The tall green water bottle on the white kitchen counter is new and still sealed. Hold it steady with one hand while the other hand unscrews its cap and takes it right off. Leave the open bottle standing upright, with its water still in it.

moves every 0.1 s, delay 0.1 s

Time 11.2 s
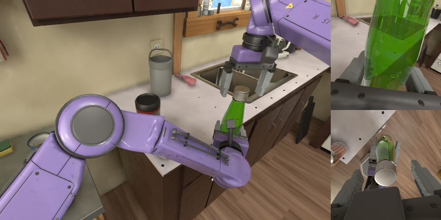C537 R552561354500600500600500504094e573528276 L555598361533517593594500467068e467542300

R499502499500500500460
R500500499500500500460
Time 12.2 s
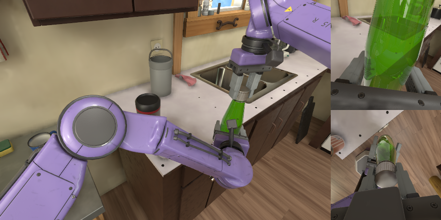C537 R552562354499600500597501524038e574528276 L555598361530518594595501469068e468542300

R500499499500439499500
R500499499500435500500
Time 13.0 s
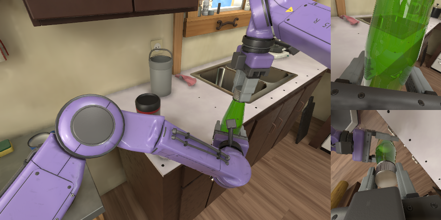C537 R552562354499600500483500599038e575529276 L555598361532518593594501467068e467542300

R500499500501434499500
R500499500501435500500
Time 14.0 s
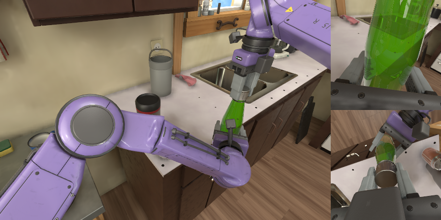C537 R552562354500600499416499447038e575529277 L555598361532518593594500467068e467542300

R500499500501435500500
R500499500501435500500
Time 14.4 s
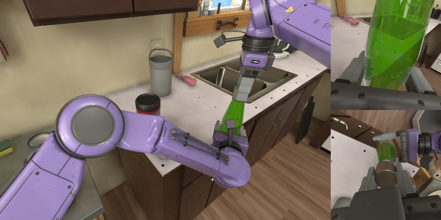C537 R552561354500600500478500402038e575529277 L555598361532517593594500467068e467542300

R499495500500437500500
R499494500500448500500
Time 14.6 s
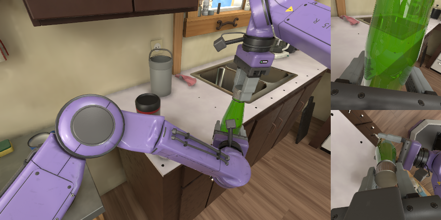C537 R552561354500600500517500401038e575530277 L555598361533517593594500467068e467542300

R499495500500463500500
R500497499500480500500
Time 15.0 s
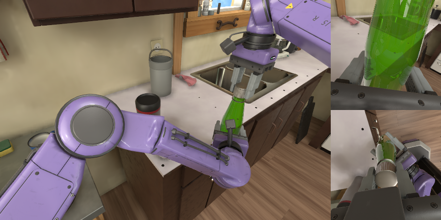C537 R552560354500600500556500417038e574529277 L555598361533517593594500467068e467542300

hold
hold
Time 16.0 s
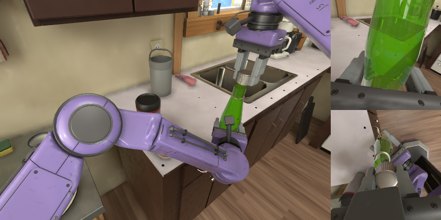C537 R552550354500600500556500417038e565530279 L554596365533517593594500467068e466543301

L488490552
R499500500 L487497553500500500500
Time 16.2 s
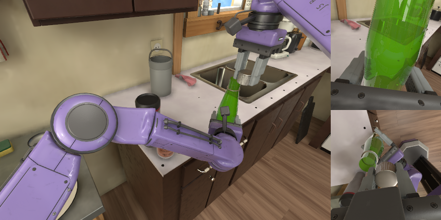C537 R552549354500600500556500417038e564530279 L552593373532517593594500467068e463544303

L488506547
L490512539
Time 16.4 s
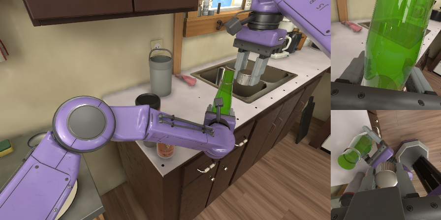C537 R552549354500600500556500417038e565530279 L550593382532517593594500467068e461547305

L493517528e502519507
L495518519
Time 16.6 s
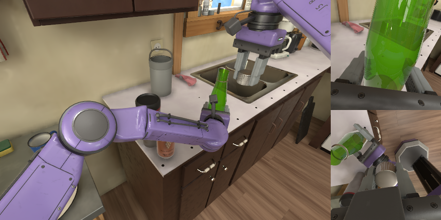C537 R552550354500600500556500417038e564530279 L549596389532517593595500467068e461551307

L497516510
L498512504
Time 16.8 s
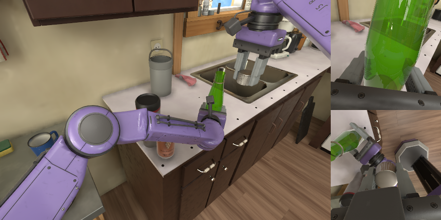C537 R552550354500600500556500417038e564530279 L548599393532517593594500467068e461554308

L499506501
hold
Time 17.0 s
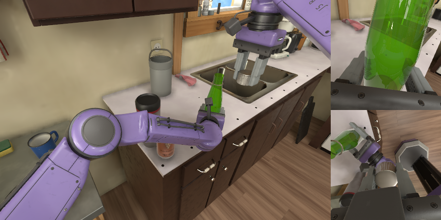C537 R552550354500600500556500417038e564530279 L548601393532517593594500467068e462556308

hold
hold
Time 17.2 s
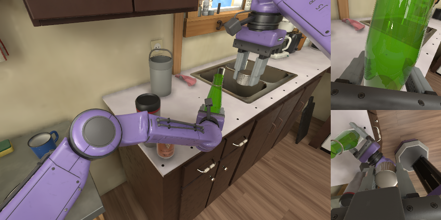C537 R552550354500600500556500417038e565530279 L548602394532517593594500467068e462556309

hold
L500500499
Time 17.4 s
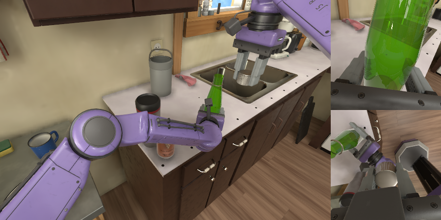C537 R552550354500600500556500417038e565530279 L548602394532517593594500467068e462556309

hold
L500501499
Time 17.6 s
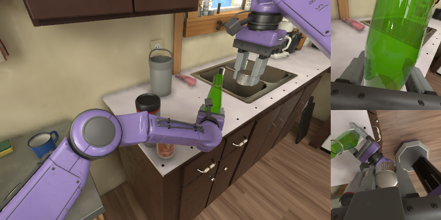C537 R552550354500600500556500417038e565530279 L548602394532517593594500467068e462556309

L500502499
L500503499
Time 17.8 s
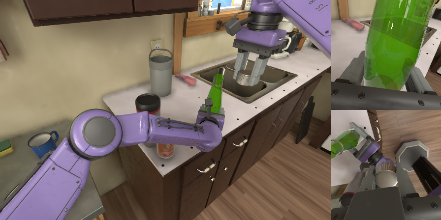C537 R552550354500600500556500417038e565530279 L548602394532517593594500467068e462556309

L500499500
hold
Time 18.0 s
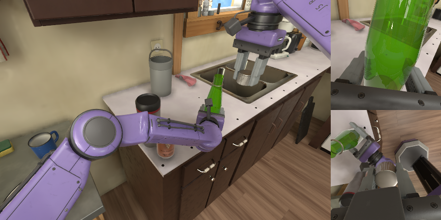C537 R552550354500600500556500417038e565530279 L548602394532517593594500467068e462557309

hold
hold
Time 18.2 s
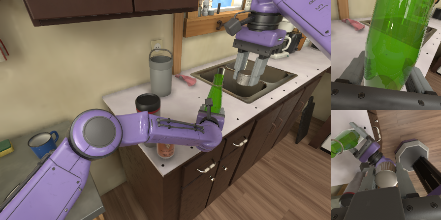C537 R552550354500600500556500417038e565530279 L548602394532517593594500467068e462556309

hold
hold
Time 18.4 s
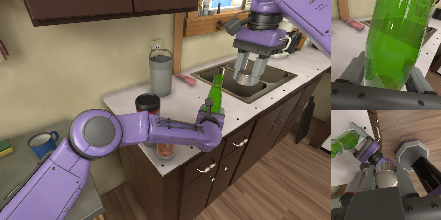C537 R552550354500600500556500417038e565530279 L548602394532517593594500467068e462556309

R501502501503502502500 L500500499500500500526
R503506502506504504500 L499500498
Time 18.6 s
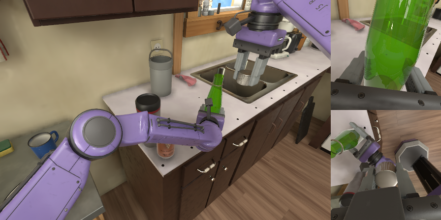C537 R552550354500600500556500417038e565530279 L548602394532517593594500467073e462556309

R505512504512509509500 L498499493
R506516506518513514500 L496497486
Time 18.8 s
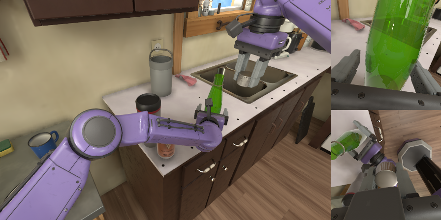C537 R553551355498600504553504416038e569529278 L548602393532517593594500467094e462556309

R506519508523517520500 L493496477
R505520508525519524500 L490494470
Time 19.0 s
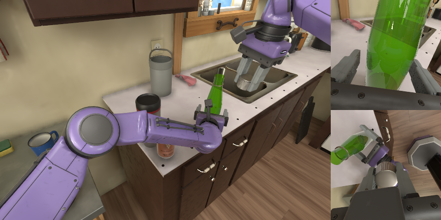C537 R554555356491598515545518413038e580528274 L547601391532517593594500467094e461555309

R505521508526520528500 L488494465
R505521507525520530500 L487493465499500500500
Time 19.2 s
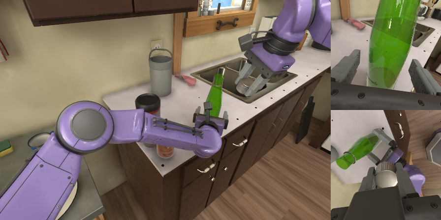C537 R555558358480593531531537412038e594531268 L545600385532517593594500467094e459551308

R505521507524519532500 L489496470494501500500
R506521506522518534500 L492497476488503500500
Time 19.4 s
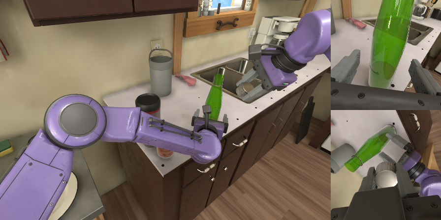C537 R556562359469582548513554417038e607538263 L543599379533518593594500467094e456547307

R505521505521516536500 L493498480484504500500
R505521505520515537500 L493497481482505499500
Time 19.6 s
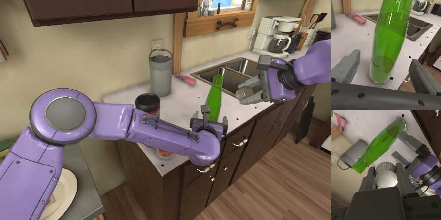C537 R557566360460567562492565424038e616547257 L541599375534525591594497465094e453544307

R504520503519512539500 L493495481482506499500
R504520501517510541500 L493494481482506499500
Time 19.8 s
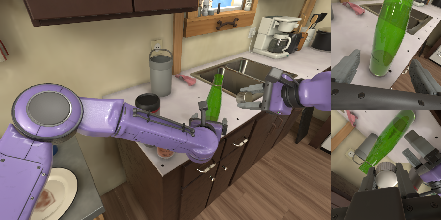C537 R558569361453549573471569434038e623556251 L540598372537534586593493463094e448542307

R504519500516507542500 L493492481482505500500
R504519499516506543500 L493491481481504500500e478488494
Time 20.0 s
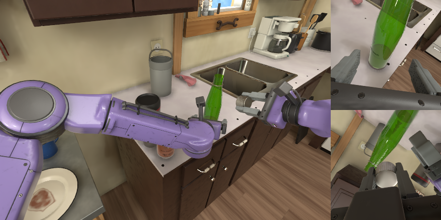C537 R558573362447529580451566443038e627563245 L539597369540543581591488461094e443541307

R503520498515503544500 L494490481481504500500e481489494
R502520496514500545500 L495490481482504500500
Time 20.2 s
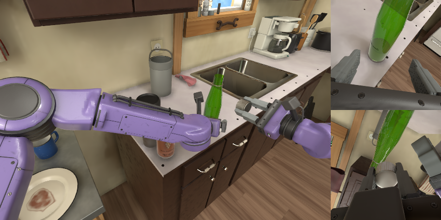C537 R559576361445508583433556451038e628569242 L538596365542552575590484460094e439539306

R500521493514495546500 L497489480482504500500
R499521492514491547500 L498488480481503500500
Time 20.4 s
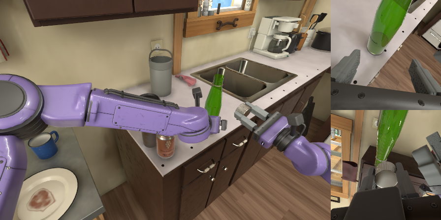C537 R559579361446486583420540455038e629574242 L537594362544559568589480460094e436537305

R497523491513487547500 L501487479481503500500
R496524489513484547500 L504487478480502500500
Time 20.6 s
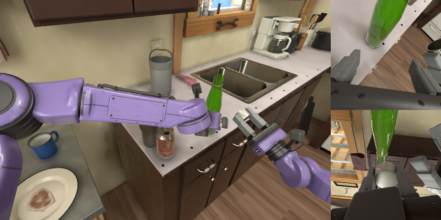C537 R559582359449464578414520453038e628579245 L537592358545566560589475461094e433536304

R493525487513479546500 L509487476480502500500
R491524484513475545500 L513487474480501500500
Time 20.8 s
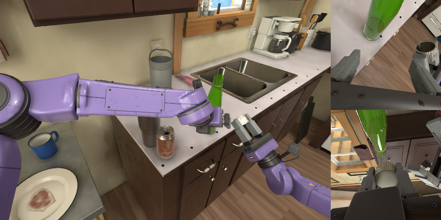C537 R559586357454445569417500445038e626585250 L537589354545573551588471463094e432536304

R488524483513472542500 L518489474482501500500
R486522483512472537500 L520491477484501501500
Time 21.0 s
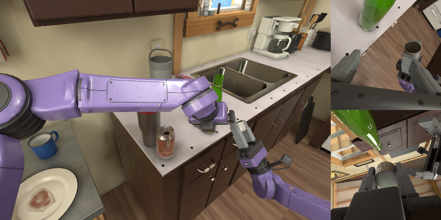C537 R557590354461428558429484432038e621593256 L540587350546579542588467466094e433537304

R487518485510476528500 L517494482488501501500
R489513489507482519500 L513496488492500501500
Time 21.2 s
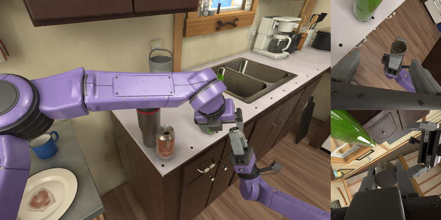C537 R555594351469417546446476420038e615602261 L543586346545582534588464469094e436537305

R494507493504489510500 L507498493
R497503497
